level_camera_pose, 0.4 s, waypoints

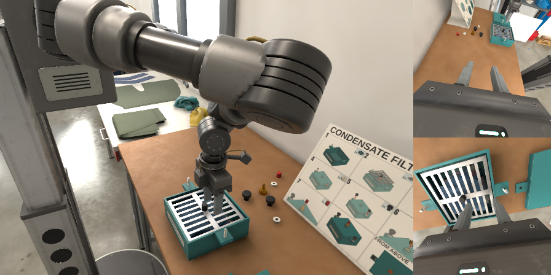R 14 497 535, 0 100 0, 45 0 -89, 47. L -63 354 1127, 33 53 -78, -92 -1 -40, 40. Base. Camera 1454, 0 48 88, 100 0 0
R504624384500600500545500411047 L484589532533553422408499460040 B500500500

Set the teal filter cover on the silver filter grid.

R511624363500600500545500411052
